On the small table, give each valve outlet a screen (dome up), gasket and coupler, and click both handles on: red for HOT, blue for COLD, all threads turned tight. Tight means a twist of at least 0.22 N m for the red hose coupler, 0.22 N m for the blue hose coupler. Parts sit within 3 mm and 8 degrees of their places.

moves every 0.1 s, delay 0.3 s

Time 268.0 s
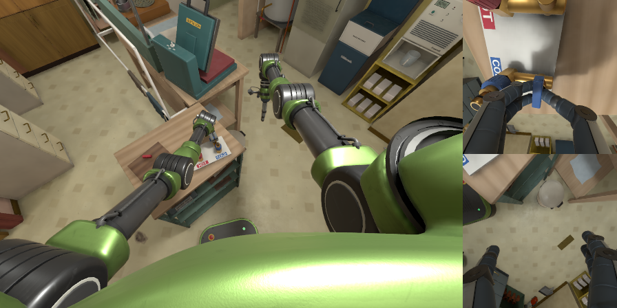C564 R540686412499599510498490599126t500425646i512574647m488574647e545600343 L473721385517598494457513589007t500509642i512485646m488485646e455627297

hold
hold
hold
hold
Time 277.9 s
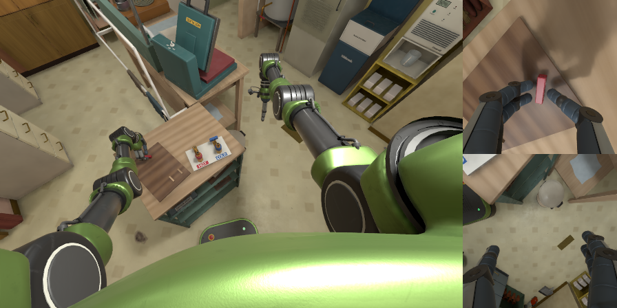C564 R541686411499600510498490599126t500425646i512574647m488574647e545601341 L376728359502598479491521597022t500520645i512481646m488481646e413630285

hold
hold
Lt500501501
hold
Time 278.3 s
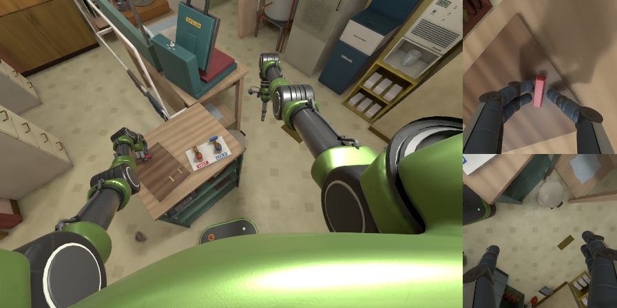C564 R541686411499600510498490599126t500425646i512574647m488574647e545601341 L376730359502598479491521597021t500519645i512481646m488481646e413629287

hold
Lt500496500i500504500m500504500
L501500497
Lt500496500i500504500m500504500
Lt500496500i500504500m500504500
Li500504500m500504500
Lt500501500i500502500m500501500
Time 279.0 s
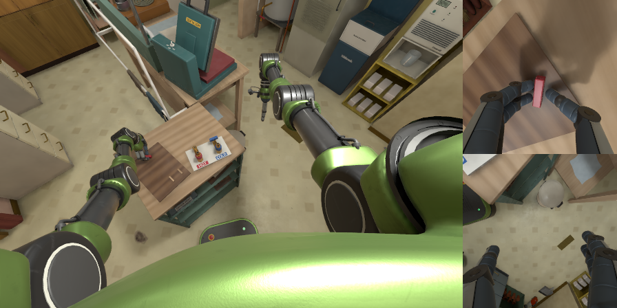C564 R541686411499600510498490599126t500425646i512574647m488574647e545601341 L376730359501598479491521597015t500516645i512484646m488484646e413628287

Lt500488495i500510496m500510496
Lt500475486i500521490m500521490
Lt500465477i500528485m500528485
Lt500467478
Li500528485m500528485
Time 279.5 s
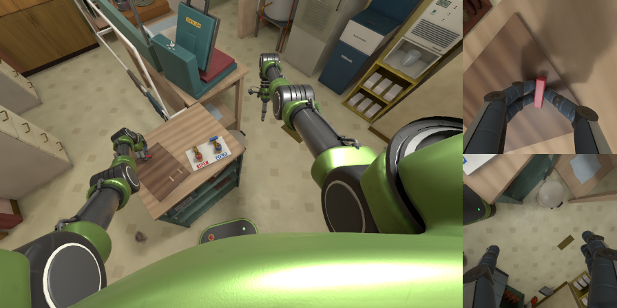C564 R541686411499600510498490599126t500425646i512574647m488574647e545601341 L376730359502598479491521597010t500513645i512487646m488486646e412628287

Lt500469480
hold
hold
hold
